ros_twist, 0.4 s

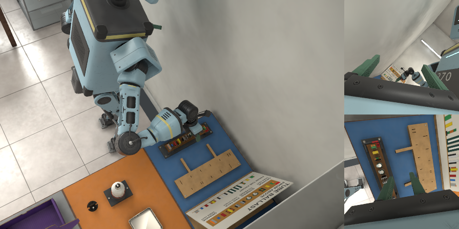R 244 -541 944, 23 -30 -93, 12 -94 33, 41. L 253 94 1030, 45 -75 49, -83 -14 54, 110. Base. Camera -294 -1039 2464, 28 38 -88, 92 -38 13

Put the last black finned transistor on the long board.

right_twist: {linear: {x: 0.017, y: -0.022, z: 0.033}, angular: {x: -0.18, y: -0.15, z: 0.00}}
right_gripper: {position: 0.041}
left_twist: {linear: {x: 0.000, y: 0.000, z: 0.000}, angular: {x: 0.00, y: 0.00, z: 0.00}}
left_gripper: {position: 0.110}
cmd_vel: {linear: {x: 0.000, y: 0.000}, angular: {z: 0.000}}
